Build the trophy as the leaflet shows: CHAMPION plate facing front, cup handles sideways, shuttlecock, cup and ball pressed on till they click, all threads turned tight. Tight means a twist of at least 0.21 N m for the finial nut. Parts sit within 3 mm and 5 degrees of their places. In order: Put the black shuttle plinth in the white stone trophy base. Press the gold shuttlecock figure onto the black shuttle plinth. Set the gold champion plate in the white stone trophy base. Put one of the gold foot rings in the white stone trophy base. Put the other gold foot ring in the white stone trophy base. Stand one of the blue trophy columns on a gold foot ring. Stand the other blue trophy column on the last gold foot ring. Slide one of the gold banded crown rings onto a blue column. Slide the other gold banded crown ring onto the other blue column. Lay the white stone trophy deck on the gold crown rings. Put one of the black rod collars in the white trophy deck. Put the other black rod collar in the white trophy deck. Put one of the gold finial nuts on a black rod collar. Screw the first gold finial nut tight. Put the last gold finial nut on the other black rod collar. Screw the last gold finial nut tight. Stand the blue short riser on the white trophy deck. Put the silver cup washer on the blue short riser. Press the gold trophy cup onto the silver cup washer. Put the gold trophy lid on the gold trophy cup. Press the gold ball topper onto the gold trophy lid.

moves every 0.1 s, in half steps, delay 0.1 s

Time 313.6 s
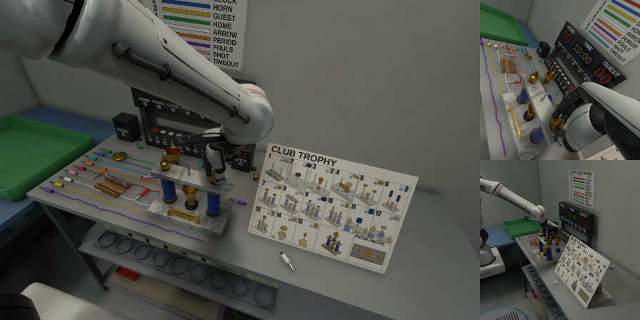C538 R493610369499600499476500597016t516549675i535586678m509585677r486558581l469559574e451495271

R499498496501556497500t513521493i497488496r499502499
R499498498501548497500
R499498498501540497500
R499498498501534497500t515521493i496488496r500502499
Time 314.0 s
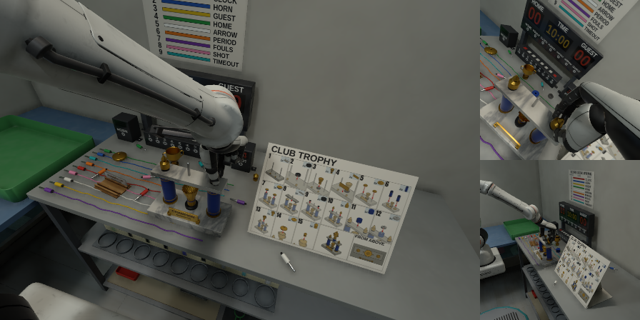C538 R493610369499600500515500599016t515549675i535586678m509585677r485560580l469559573e444494262

R501498497499530498500
R501498497499530498500
R502498499499530498500t514521493m499487494
R504498499499530498500
